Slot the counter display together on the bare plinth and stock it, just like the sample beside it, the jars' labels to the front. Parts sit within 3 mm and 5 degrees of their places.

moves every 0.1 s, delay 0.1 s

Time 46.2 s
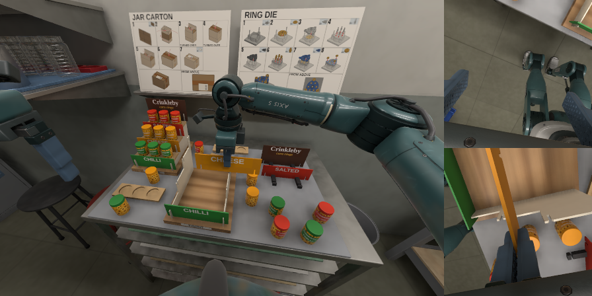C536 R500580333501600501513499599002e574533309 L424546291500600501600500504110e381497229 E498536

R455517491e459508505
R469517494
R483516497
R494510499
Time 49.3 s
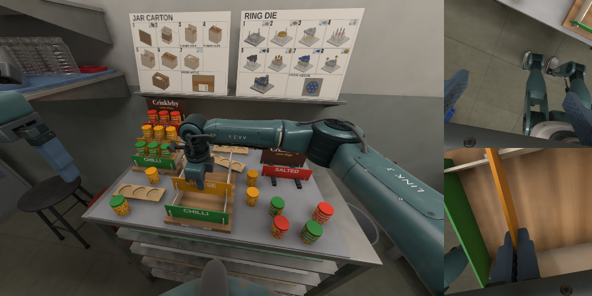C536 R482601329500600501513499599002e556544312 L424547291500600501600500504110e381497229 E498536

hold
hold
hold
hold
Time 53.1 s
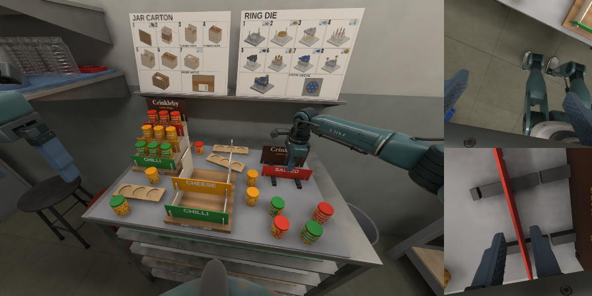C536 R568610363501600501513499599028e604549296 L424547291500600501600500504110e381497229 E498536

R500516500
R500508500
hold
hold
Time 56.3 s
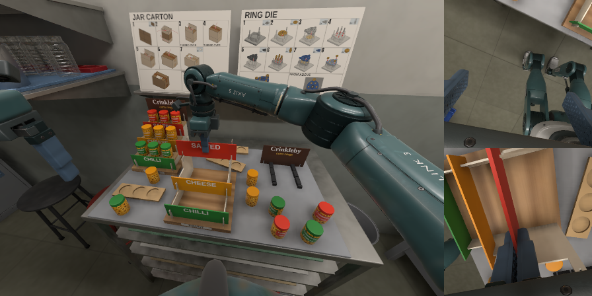C536 R486576347501600500513500599002e552531311 L424546291500600501600500504110e381497229 E498536

hold
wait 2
R501501500
R501502500501501500500
R501503500
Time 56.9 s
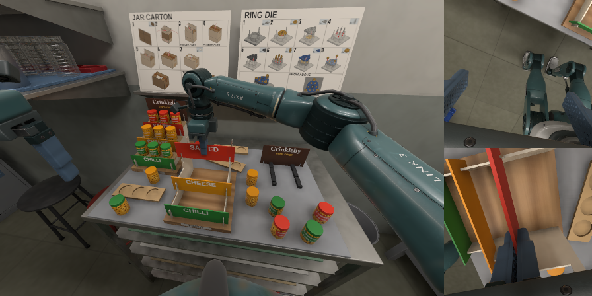C536 R485578347501600500513499599002e551532311 L424546291500600501600500504110e381497229 E498536

R500504500
R500506500
R499506500
R500506500
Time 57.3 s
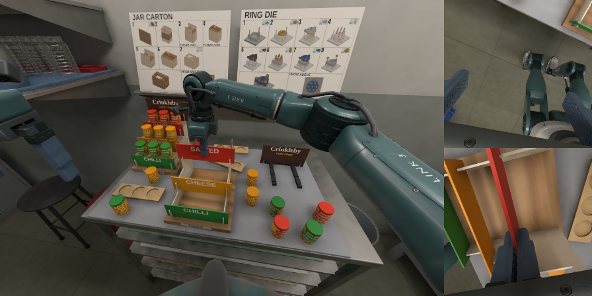C536 R485580347501600501514499599002e551533311 L424546291500600501600500504110e381497229 E498536

R500506500
R500505500
R500505500
R500506500
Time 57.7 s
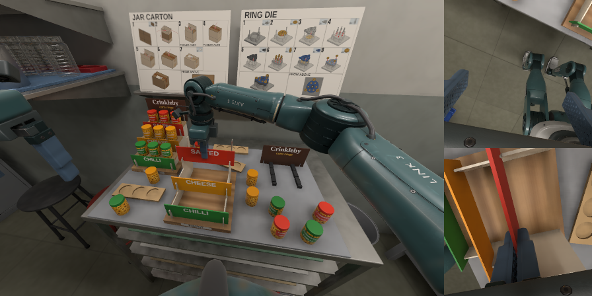C536 R485582347501600501514499599002e551534311 L424546291500600501600500504110e381497229 E498536

R500506500
R500505500
R500505500
R500506500
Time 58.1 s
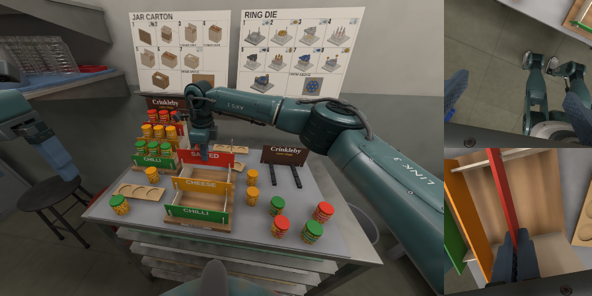C536 R485585347501600501514499599002e552535311 L424546291500600501600500504110e381497229 E498536

R500506500
R500506500
R500505500
R500505500
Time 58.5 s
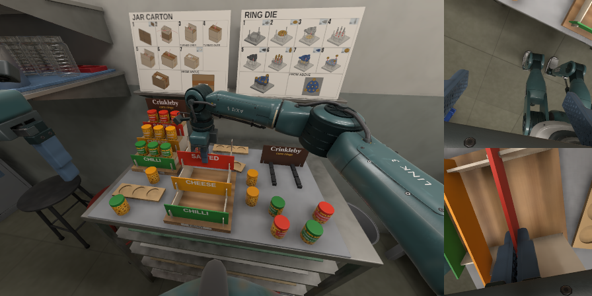C536 R485587347501600501514499599002e552537311 L424546291500600501600500504110e381497229 E498536

R500504500
hold
hold
R500500500500500500540
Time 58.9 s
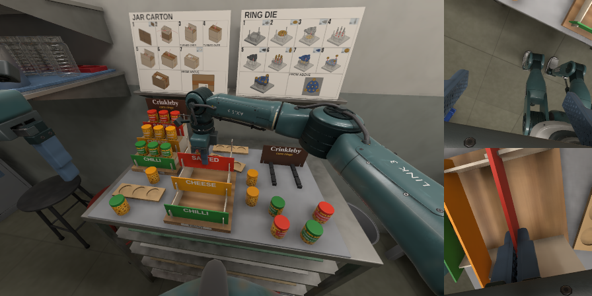C536 R485589347500600501514499599002e552538311 L424546291500600501600500504110e381497229 E498536

R500500500500500500540
R500500500500500500540
R500500500500500500540
R500500500500500500540
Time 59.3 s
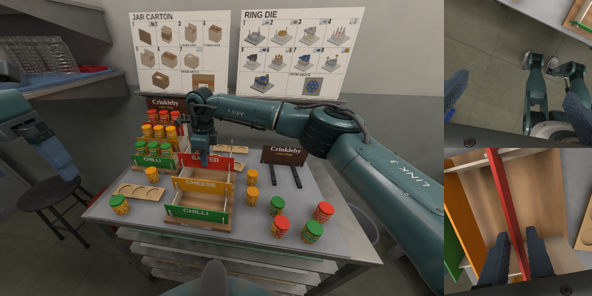C536 R485589347500600501514499599025e552538311 L424546291500600501600500504110e381497229 E498536

R500500500500500500540
R500500500500500500540
R500500500500500500535
hold
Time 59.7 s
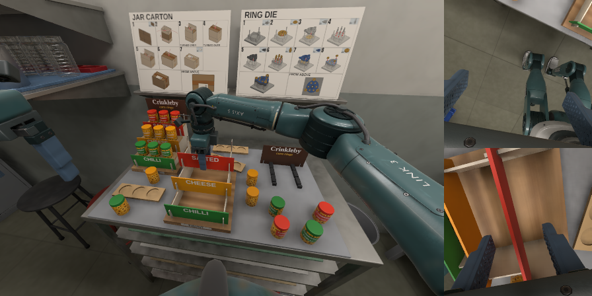C536 R485589347500600501514499599061e552538311 L424546291500600501600500504110e381497229 E498536

hold
hold
hold
hold
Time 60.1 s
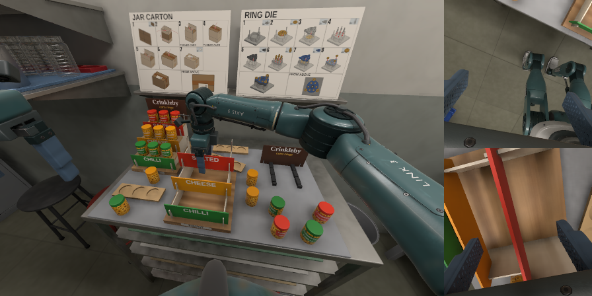C536 R485589347500600501514499599087e552538311 L424546291500600501600500504110e381497229 E498536

hold
R500495500
R500480499
R500468499
R500468500
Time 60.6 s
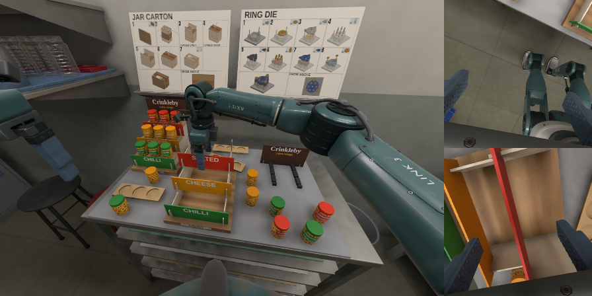C536 R485583347500600501514499599087e552536311 L424546291500600501600500504110e381497229 E498536

R500475500
R500487500
R500497500
hold
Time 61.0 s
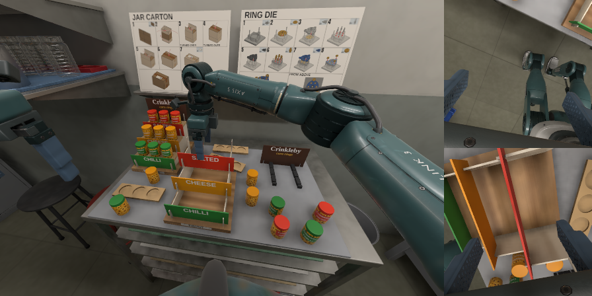C536 R485574347500600501514499599087e551530310 L424546291500600501600500504110e381497229 E498536

hold
R500499500 L500499500
R500494500e500492500 L500494500e500494500
R500485500e500484500 L500485500e500485500
R500478500e500479500 L500478500e500479500
R500476500e499477500 L500475500e501478500
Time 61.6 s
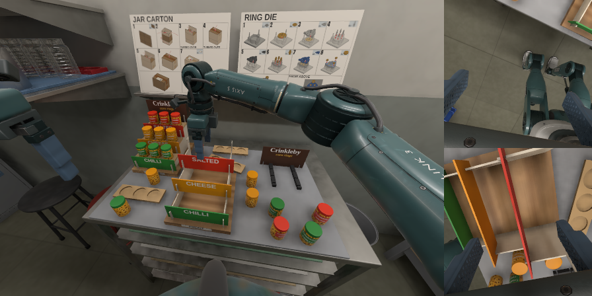C536 R485574347500600501514499599087e551530310 L424546291500600501600500504110e381497229 E498536

R500477500e499478500 L500477500e501479500
R500480500e500480500 L500480500e500480500
R500485500e501483501 L500485500e499481500
R500493500e501490501 L500493500e499488500
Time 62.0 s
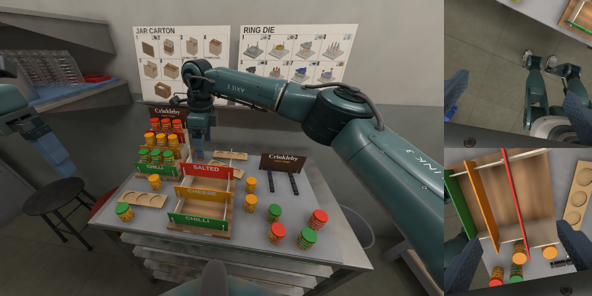C536 R485573347500600501514499599087e551529310 L424545291500600501600500504110e381497229 E498536

Le499497500
hold
hold
hold
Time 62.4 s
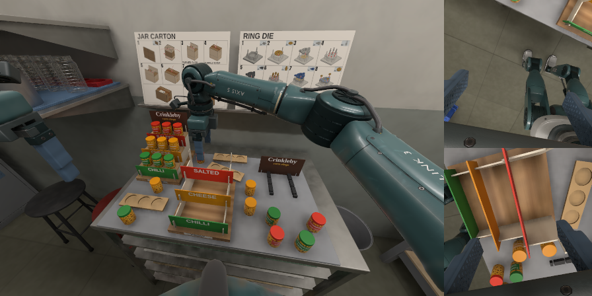C536 R485575347500600501514499599087e551530310 L424547291500600501600499504110e381497229 E498536

hold
B500500508
B500500524
B500500541
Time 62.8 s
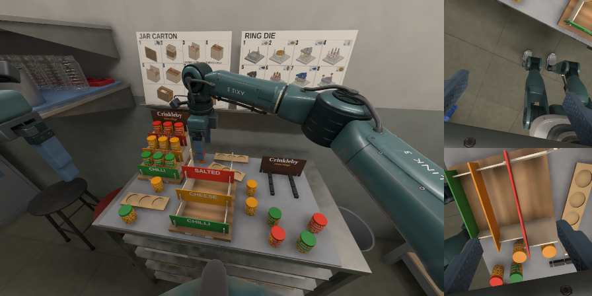C536 R485575347500600501514499599087e551530310 L424547291500600501600500504110e381497230 E498536

B500501553
B500501561
B500501564
B500500561
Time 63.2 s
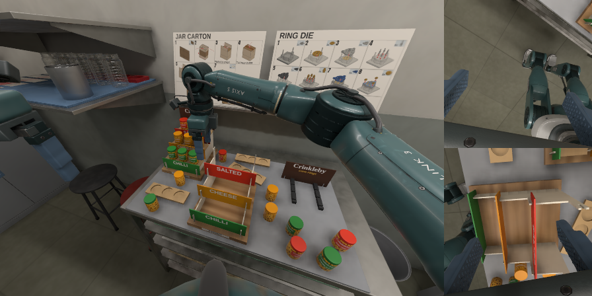C536 R485575347500600501514499599087e553530309 L424547291501600501600499504110e381497232 E498536

B500500551
B500500538
B500500522
hold
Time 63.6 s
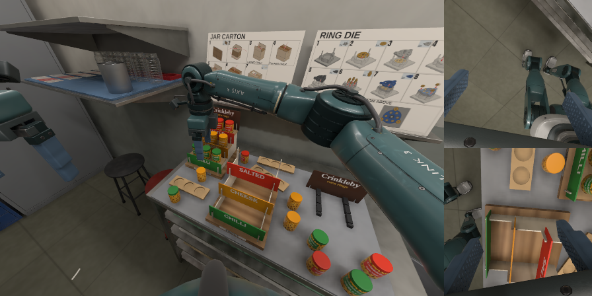C536 R485575347501600501514499599087e552530310 L424547291501600501600499504110e381497230 E498536

hold
hold
hold
hold
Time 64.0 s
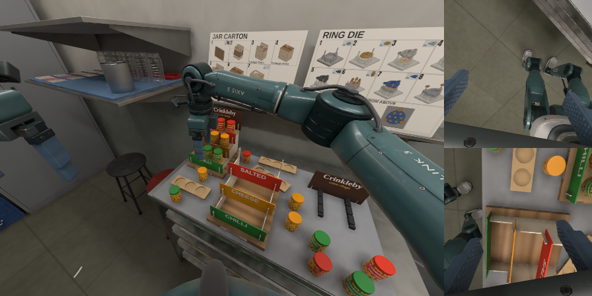C536 R485575347500600501514499599087e551530310 L424547291500600501600500504110e381497229 E498536

R511506507500496500500
R524513515500491500500
R534518521500487500500
R539521524500485500500
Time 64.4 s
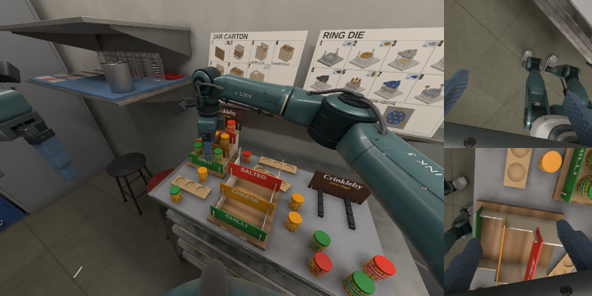C536 R492578351500600501504499600087e554532311 L424547291500600501600500504110e381497229 E498536

R541523525500484500500
R542524525500484500500
R542525524500485500500
R541526521500485500500
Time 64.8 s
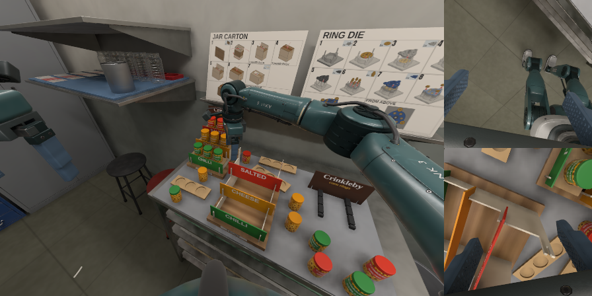C536 R510588362500600501480499598087e565537311 L424547291500600501600499504110e381497229 E498536

R541529517500485500500
R541532514500485500500
R542534512500485500500
R542535510500486500500
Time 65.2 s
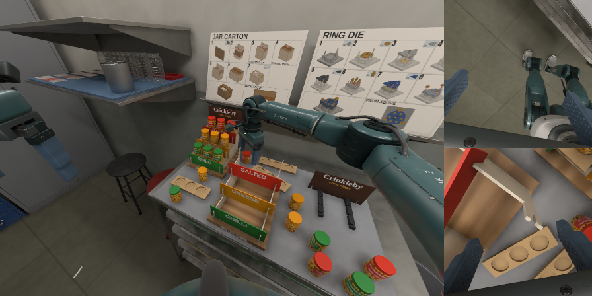C536 R528602370500600501458499591087e574544310 L424547291500600501600499504110e381497229 E498536

R541535509500487500500
R541534509500487500500
R538532507501487500500
R533528504501489499500
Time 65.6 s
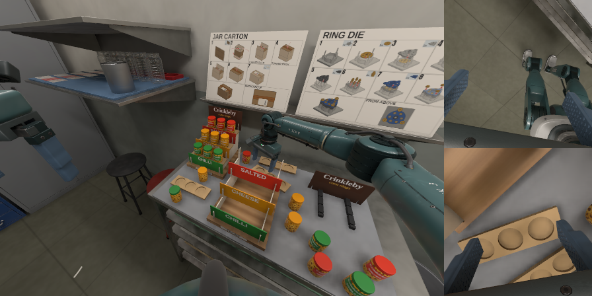C536 R547617374500600500441500580087e581552308 L424547291500600501600499504110e381497229 E498536

R526522502500492499500
R518515501500494500500
R510508501
hold
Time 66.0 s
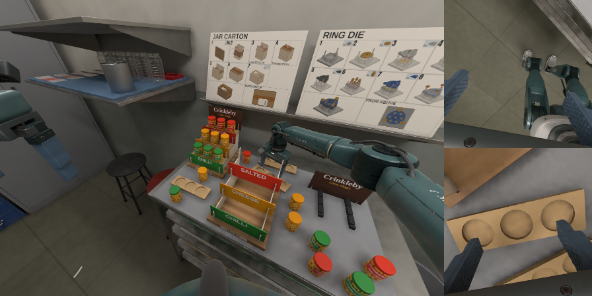C536 R557626375500600501432500573087e585556306 L424547291500600501600499504110e381497229 E498536

hold
hold
hold
hold
R500512499
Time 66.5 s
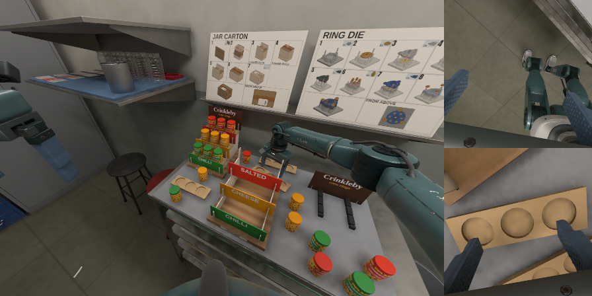C536 R557626375500600501432500573087e585557306 L424547291500600501600500504110e381497229 E498536

R500524499
R500526500
R500519500
R500510500
